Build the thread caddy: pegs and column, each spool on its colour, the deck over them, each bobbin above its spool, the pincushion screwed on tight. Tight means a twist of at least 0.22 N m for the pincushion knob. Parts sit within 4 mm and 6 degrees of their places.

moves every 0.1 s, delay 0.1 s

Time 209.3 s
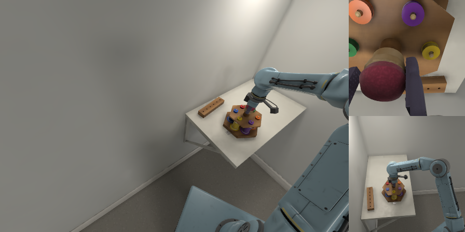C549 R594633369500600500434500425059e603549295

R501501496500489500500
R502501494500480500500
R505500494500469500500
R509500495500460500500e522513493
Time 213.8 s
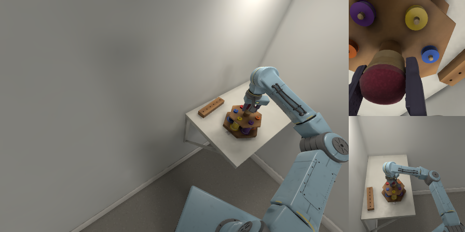C549 R593633375500600500402500521046e629608307

R507500508500553500500e497478498
R510500507500556500500e497475496
R511500505499556500500e497475495
R512499503500556500500e497474494
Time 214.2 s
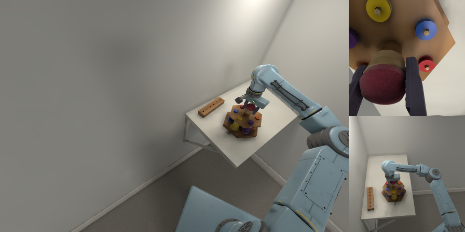C549 R595633378500600501445500583046e628597305

R513499501500557500500e497473492
R513499498500556500500e497473490
R513499495500555501500e498473488
R512499493500556501500e497473488
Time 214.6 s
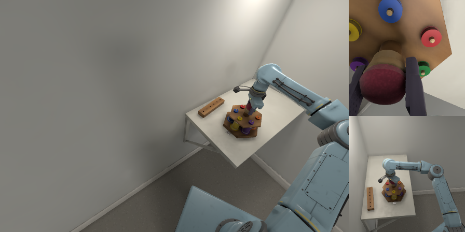C549 R599633379500600500525500597046e626586302

R511499491500556500500e496473488
R509499489499556500500e494472488
R506499488499554501500e492471488
R504499487500555501500e490471488
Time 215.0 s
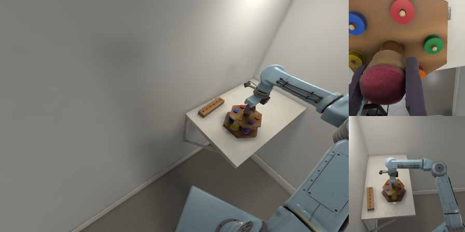C549 R604633376501600500593499536047e623572297

R501499487500555501500e487472489
R499499487500555501500e484471491
R496499488500555501500e482472493
R494499489500555501500e480474495
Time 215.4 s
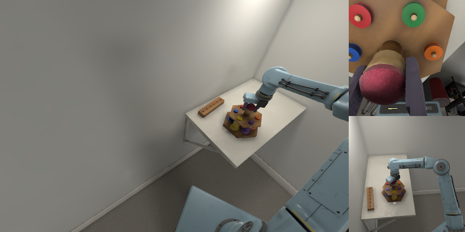C549 R604633372501600500594500465047e618562294

R492499490500556501500e477475496
R490498493500555501500e475477499
R489498495500555501500e476481501
R489498498500552501500e484488501
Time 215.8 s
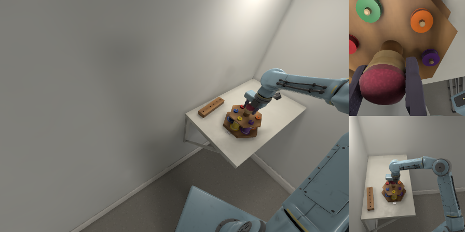C549 R600634368500600500528500404047e606550293

R490498500500548500500e492494501
R491498501500544500500e496498502
R491498502500541500500e497499502
R493498503500531500500e497500502
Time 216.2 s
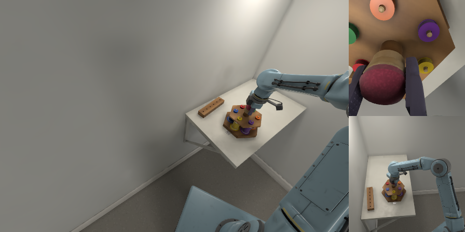C549 R596634368500600499459500409046e603549294

R495498503500523500500e498500502
R497498502500512500500
hold
hold
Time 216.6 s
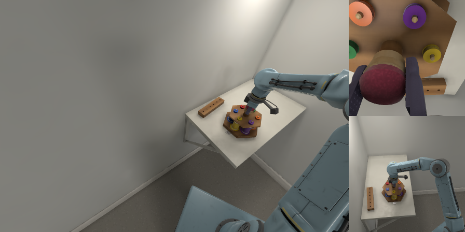C549 R595634369500600499434500425046e603550295

R499498500501500500512
hold
R500499500
hold
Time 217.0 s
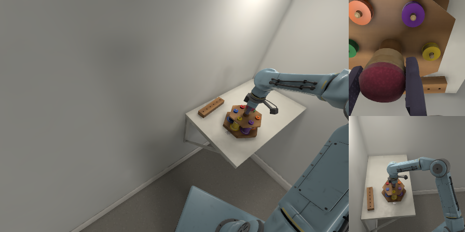C549 R595633369500600500434500425059e603549295

R500501499499498500500
R501500497499492500500
R501500495500483500500
R504500494500473500500
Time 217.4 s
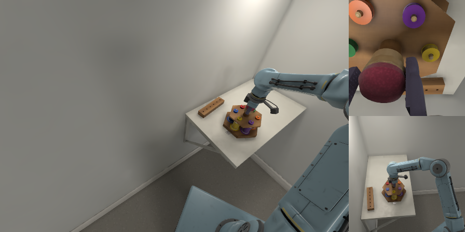C549 R595633368500600499438500421059e603549294

R507501495500465500500e520510492
R511501496500457500500e525516493
R513500498500451500500e527519493
R513500501500448500500e526523496
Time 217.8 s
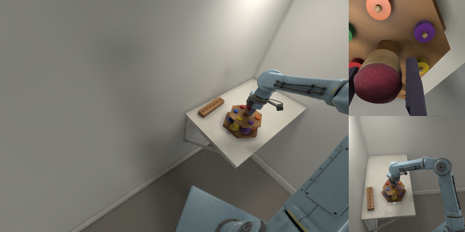C549 R597633366500600500485500401059e611553291

R513501503500447500500e525525499
R512501506500447500500e523528502
R510500508500448500500e520529505
R508500510500447500500e517531507
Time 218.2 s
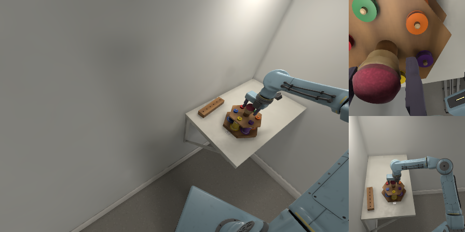C549 R603633368500600500567500426059e624567291

R506500511500447499500e513531510
R503501512500448499500e509530512
R501501513500447500500e507530513
R499501513500447500500e504529515
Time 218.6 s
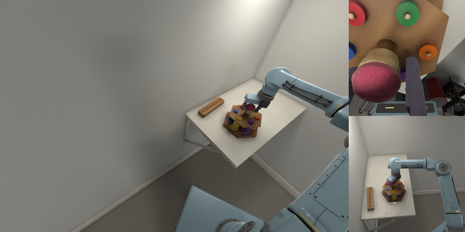C549 R606633372500600500599500486059e628577294

R496500513500447500500e501528516
R493500511500448499500e499526516
R491501510500447499500e498526514
R490501508500448500500e497525514
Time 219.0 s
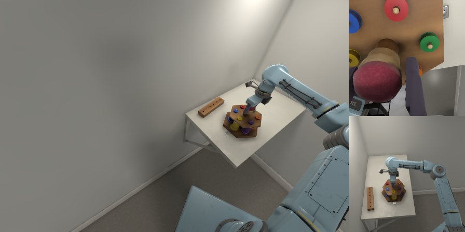C549 R604633378500600500572500570059e629593302

R489500506500449500500e496525514
R487500503500447499500e496523512
R487501501500449499500e496521510
R489501498500454500500e497518508
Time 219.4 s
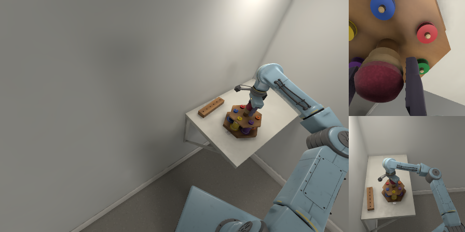C549 R599633380500600500511500599059e628600306

R492500496500461500500e499512504
R494499495500469500500e502503498
R496500495500479500485e502501498
R499501496500489500500
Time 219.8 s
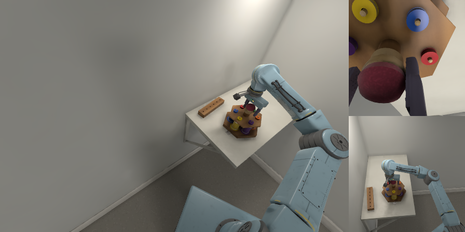C549 R596633379500600501452499588059e627606308

hold
hold
R502500499500502500495
R503500499500509500500
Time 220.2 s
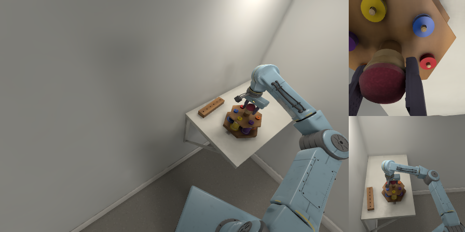C549 R595633378500600500443499582047e627606308

R505500500500518500500
R507500501499529500500e501488496
R509500501499538500500e501485495
R511500500499547500500e502479492
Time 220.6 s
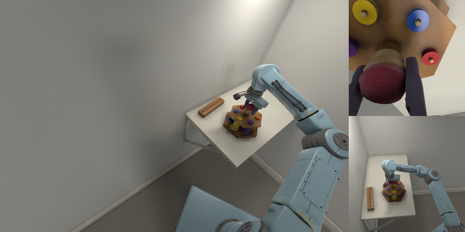C549 R597633379500600501471499596047e628601306

R512500498499554500500e502475490
R513500496499557500500e502473488
R512500493499557500500e501472487
R511500491499556500500e501472485
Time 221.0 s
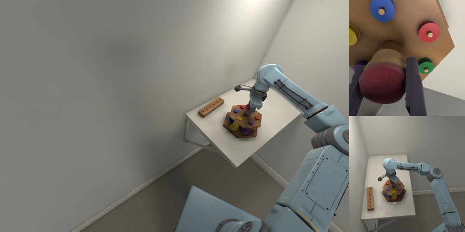C549 R600633379500600501538499592047e628594303

R509500490499556500500e499471486
R507500488500556500500e498470485
R505500487500556501500e496470485
R502500487500556501500e493469486
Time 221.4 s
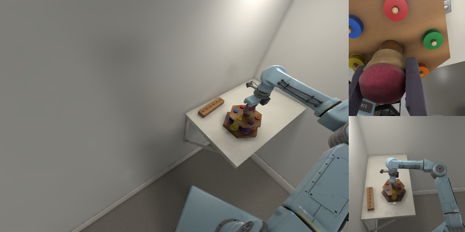C549 R604633376501600500594499535047e627582298

R500500487500556500500e491469488
R497500488500556500500e488469490
R496500489500555501500e485470491
R494499491500550501500e483473494
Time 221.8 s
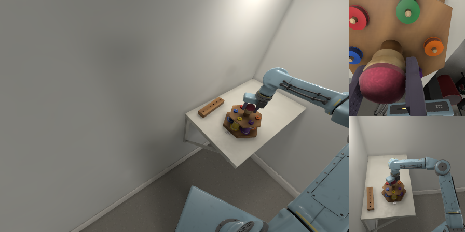C549 R603634371500600500584500446047e622566293

R494499493500543500500e484478496
R495499495500533500500
R496499496500526500500
R497499497500520500500
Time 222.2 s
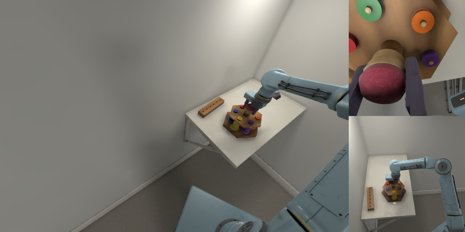C549 R601634368500600500546500411047e617559292

R498499498500516500500
R498499498500514500500
R498499498500513500500
R498499498500512500500
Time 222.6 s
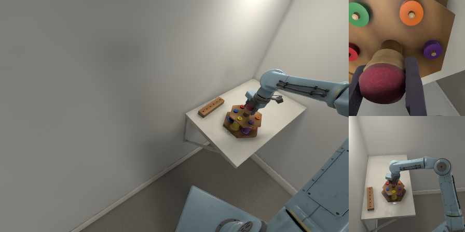C549 R600634368500600500523500403047e613556292

R499499498500511500500
R499499499500510500500e498497499
R499499499500510500500
R499499499500509500500
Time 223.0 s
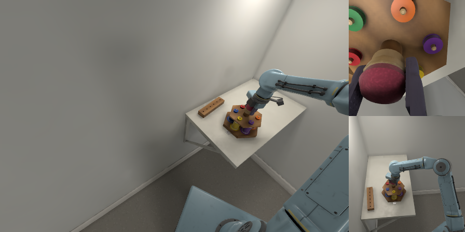C549 R599634368500600500508500400047e611554292

R499499499500509500500
R499499499500507500500e500499499
R499499499500506500500
hold
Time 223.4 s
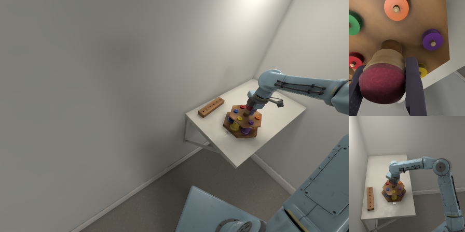C549 R598634368500600500497500400047e610553292

hold
R499499499500507500500e500499499
R498499500500513500500
R498499500500515500500
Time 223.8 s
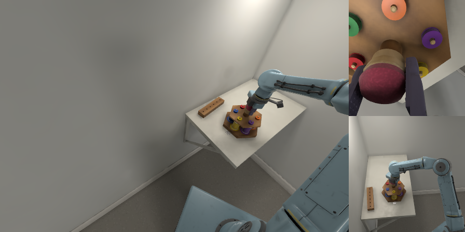C549 R598634368500600500491500400047e610554292

R498499500500515500500
R498499500500515500500
R500500500500497500500
R502500500
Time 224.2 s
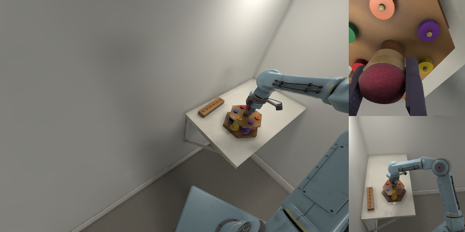C549 R597634368500600499471499404047e607552293

hold
hold
hold
R501500500501502500500
R500500500501503500500
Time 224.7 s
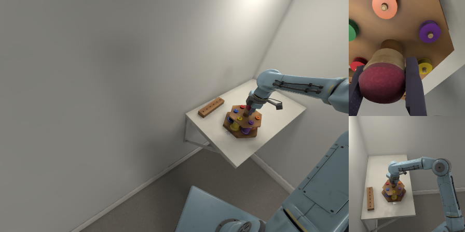C549 R597634368500600499478499402047e608552293

R500500500501505500500
R500500500500505500500
R500500500500504500500
hold
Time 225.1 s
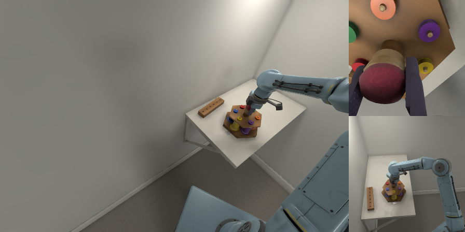C549 R597634368500600500474500403047e608552293

hold
R500500500500501500510
R500500500500501500508
hold
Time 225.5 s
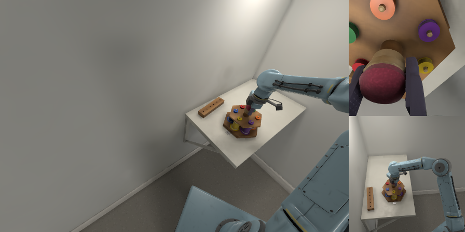C549 R597634368500600500473500404050e607552293

hold
hold
hold
R500487499500500500518
R499474497e496490490
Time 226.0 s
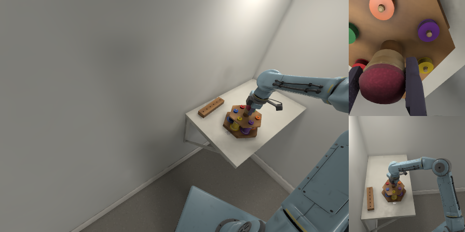C549 R597634368500600500473500404055e607551293

R498463494500497500500e501490485
R497461490500493500500e509494482
R494468483500487500500e511494479
R491477475500480500500e509492476
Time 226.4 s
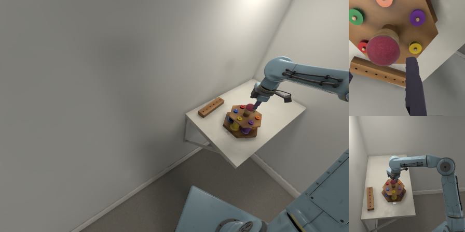C549 R595617363500600501483501401072e609547285

R490484472499477500500e507491474
R491487471499476500500e507492475
R492489475500479500500e507495478
R494492482500485500500e506498485
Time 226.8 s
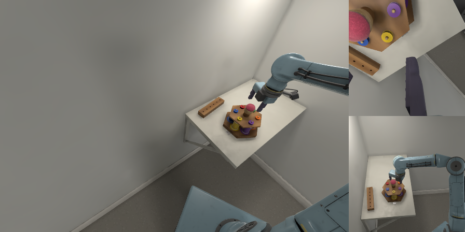C549 R592611352500600501514501401072e611544276

R496496491499492500500
hold
hold
hold
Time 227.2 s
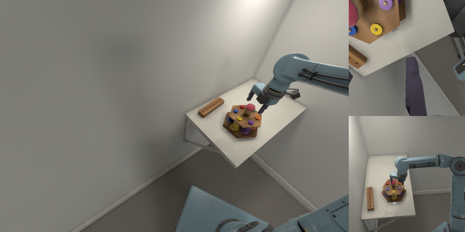C549 R590609349500600500524500403072e613543272

hold
R500500500
hold
hold
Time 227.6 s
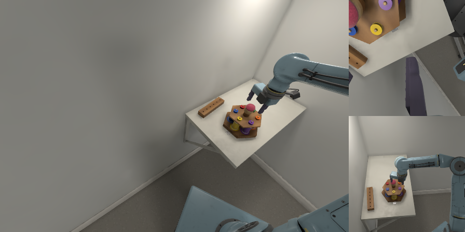C549 R590609349500600500524500403072e613543272

hold
hold
hold
hold
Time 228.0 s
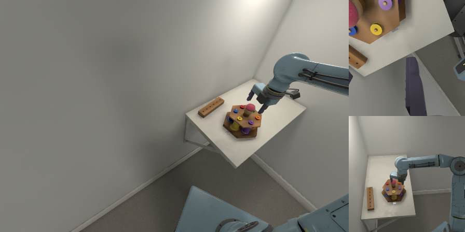C549 R590609349500600500524500403072e613543272

done
